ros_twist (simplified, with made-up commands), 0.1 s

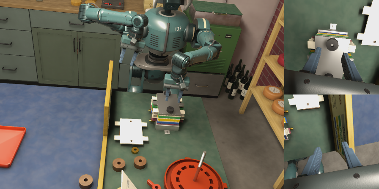R 420 -220 274, 14 -22 -97, 9 -97 23, 45. L 577 7 185, 1 1 -100, -13 -99 -1, 45. Base. Camera 1625 -255 989, -80 9 -60, 3 99 11

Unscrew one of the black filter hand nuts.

right_twist: {linear: {x: -0.020, y: 0.015, z: -0.017}, angular: {x: 0.18, y: 0.08, z: -0.26}}
right_gripper: {position: 0.045}
left_twist: {linear: {x: 0.001, y: 0.002, z: -0.041}, angular: {x: 0.03, y: -0.01, z: 0.06}}
left_gripper: {position: 0.045}
cmd_vel: {linear: {x: 0.000, y: 0.000}, angular: {z: 0.00}}
